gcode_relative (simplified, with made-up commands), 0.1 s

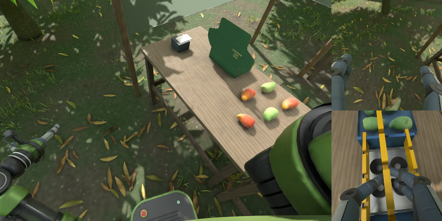R 30 -861 153, -59 -10 -80, -25 97 6, 6, tips 0 -11 144, 12 11 146, -12 11 146. L 471 384 244, 77 28 -57, 34 -94 0, 126, tips 0 75 145, 12 -74 147, -12 -74 147. Base. Head -16 57. Camera 99 -21 808, 53 -15 -84, -27 -96 0

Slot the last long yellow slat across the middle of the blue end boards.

T1 G91 G1 X-0.7 Y1.0 Z-1.7 A-0.1 B-0.1 C0.2 S0.0
